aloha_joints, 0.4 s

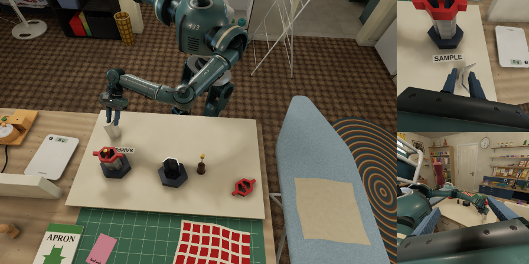R joints -4 77 55 119 -26 69 -43, 288 -261 515, 27 96 -12, 94 -24 24, 110. L joints 77 11 -79 76 -140 95 88, 610 68 145, 50 27 -82, 47 -88 0, 27. Torso joints 464. Base. Camera 716 764 980, -37 -40 -84, -76 65 2
[1.344, 0.194, -1.373, 1.325, -2.435, 1.654, 1.536, 0.25, -0.067, 1.350, 0.952, 2.074, -0.447, 1.201, -0.752, 1.00, 0.464, 0.000, 0.000, 0.000]

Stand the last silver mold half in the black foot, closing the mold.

[1.335, 0.193, -1.379, 1.324, -2.443, 1.646, 1.543, 0.00, -0.067, 1.350, 0.952, 2.074, -0.447, 1.201, -0.752, 1.00, 0.464, 0.000, 0.000, 0.000]
